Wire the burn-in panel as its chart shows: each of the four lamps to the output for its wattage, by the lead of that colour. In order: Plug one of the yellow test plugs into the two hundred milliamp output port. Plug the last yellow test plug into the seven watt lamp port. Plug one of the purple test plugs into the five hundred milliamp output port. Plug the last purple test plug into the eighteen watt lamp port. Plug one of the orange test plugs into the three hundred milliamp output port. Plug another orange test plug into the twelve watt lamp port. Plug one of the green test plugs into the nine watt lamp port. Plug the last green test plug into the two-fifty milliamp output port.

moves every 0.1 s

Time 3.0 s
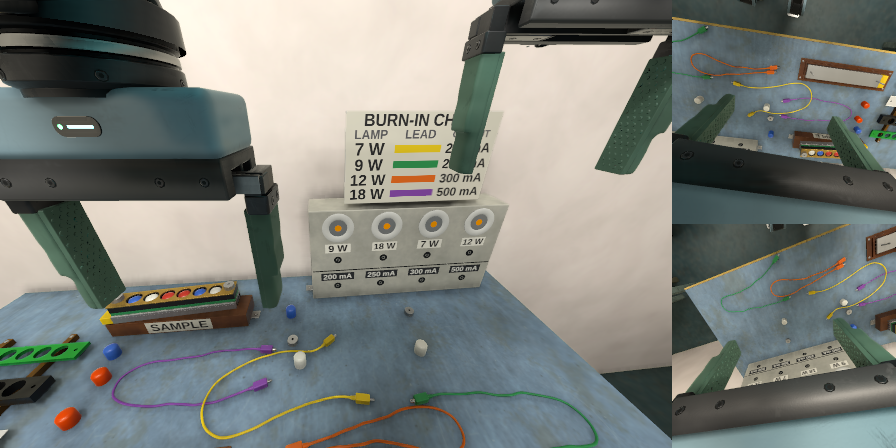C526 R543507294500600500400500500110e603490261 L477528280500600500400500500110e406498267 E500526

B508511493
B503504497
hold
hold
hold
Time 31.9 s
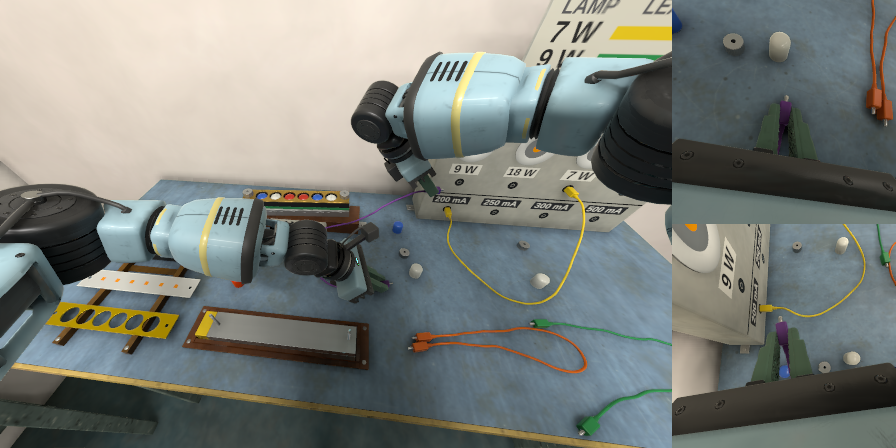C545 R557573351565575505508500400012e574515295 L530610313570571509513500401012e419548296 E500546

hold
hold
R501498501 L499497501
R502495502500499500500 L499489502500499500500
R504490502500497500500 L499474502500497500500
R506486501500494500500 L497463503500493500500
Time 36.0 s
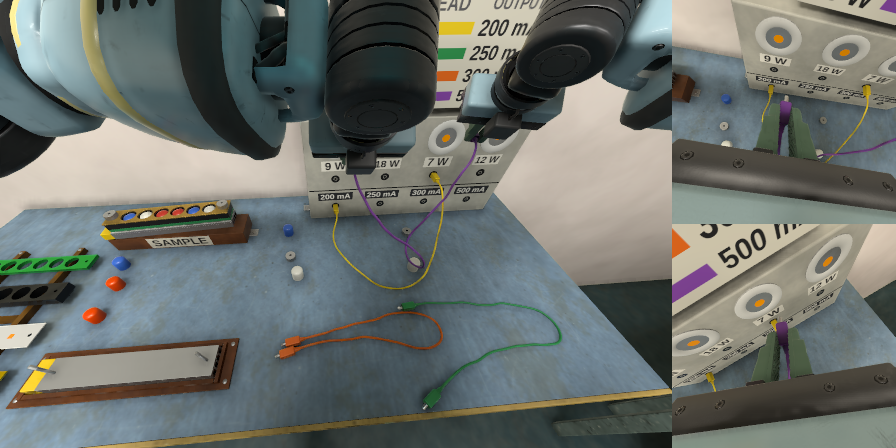C545 R569545354518575563596500473012e617507272 L511544332500571570600500500012e431508292 E500546

B502469481
B502472483
B502476485
B502480488
B501484490
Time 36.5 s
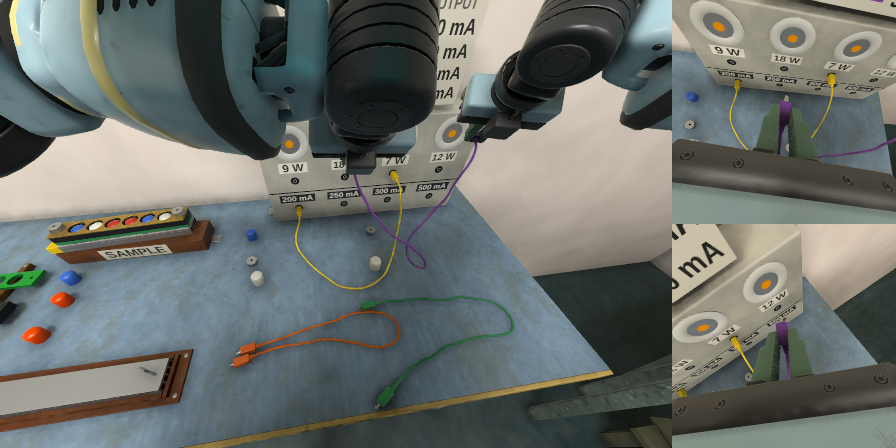C546 R569545354518575563596500473012e618507272 L511544332500571570600500500012e432508292 E500546

B501488493
B501493496
hold
hold
hold
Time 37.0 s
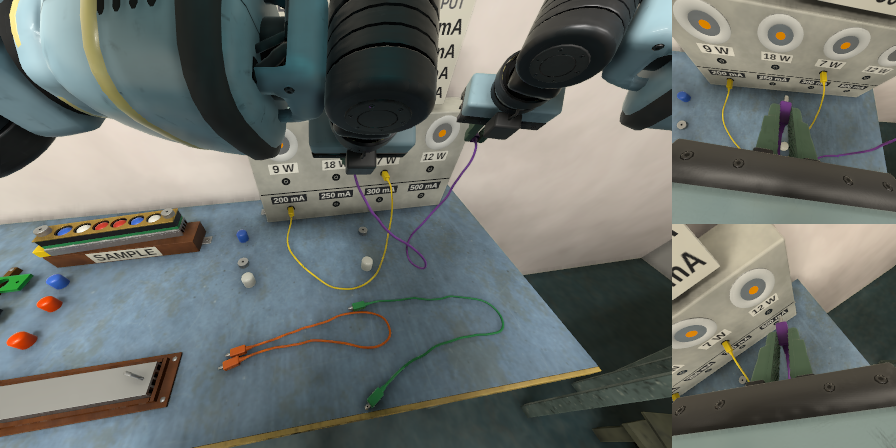C546 R569544354518575563596500473012e620507272 L511544332500571570600500500012e434508293 E500546

hold
hold
hold
hold
hold
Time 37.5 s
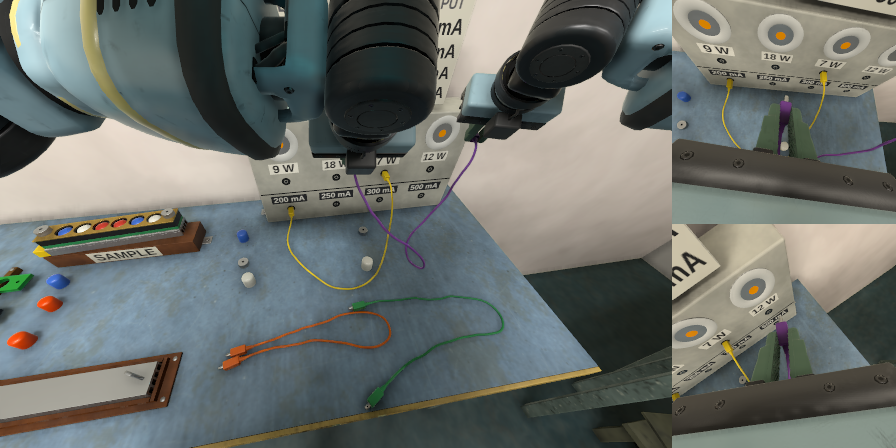C546 R569544354518575563596500473012e619507272 L511544332500571570600500500012e433508293 E500546

hold
R501505501500498501500 L500501503500499499500
R501512502501496502500 L500503507500499498500
R503524503501492504500 L500506514500498496500
R504534505501489506500 L500508521500496495500
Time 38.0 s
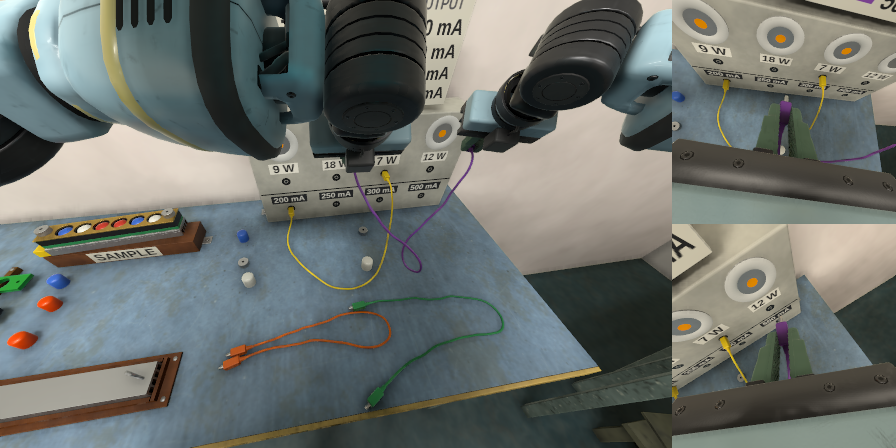C545 R570552355509575565598504481012e623511271 L511546336501571570600496503012e433510293 E500546

R506544508501486508500 L500512527500495493500
R505551510501484509500e520530489 L500517530501495492500
R502555512501485509500 L498525529501495492500
R498554514500487507500 L496532527501496493500
R494554516500490506500 L493541524501497494500
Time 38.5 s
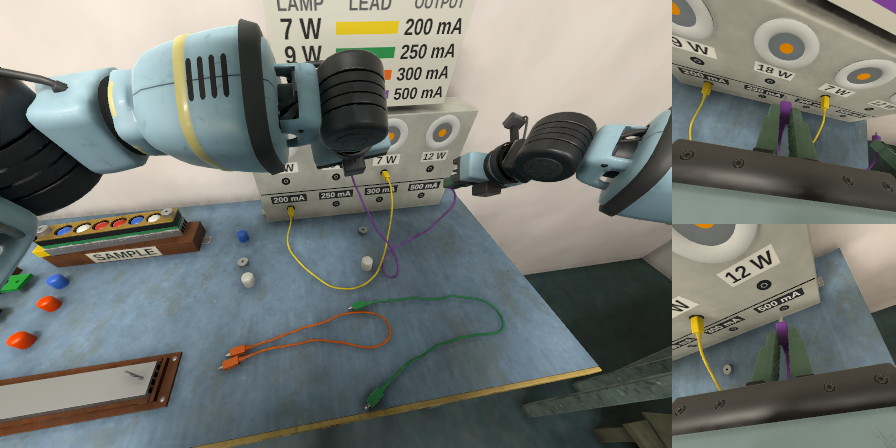C545 R571579361482574564598518507012e630527268 L510558351505570571598482511012e432520296 E500546

R492552518500493505500 L491547522501497495500e492526505
R492546516500495503500e488518516 L491544518501497496500
R493537513500496502500 L492536514
R495525509500497501500 L494525508501499498500
R497516505500498501500 L497516505
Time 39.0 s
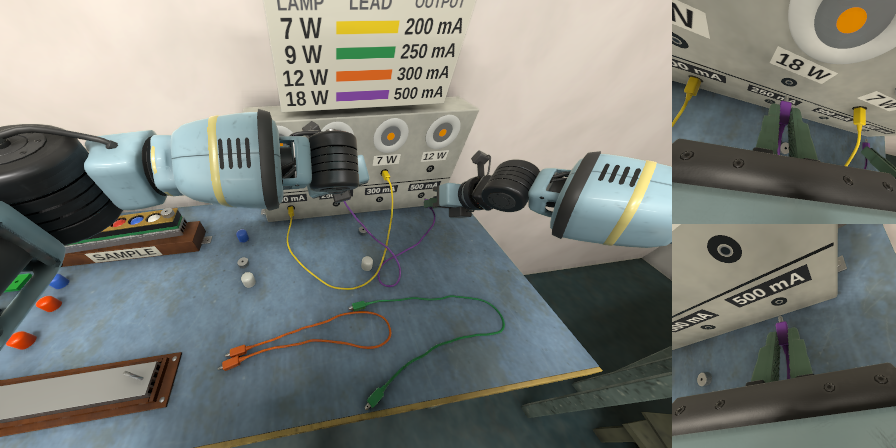C546 R567599368473573562596523515012e626536274 L506577359506569572596476515012e429532298 E500546

R498506503 L499506502
hold
L500500500
L500500500
hold
R500500501 L500499501
R500500503 L500499503
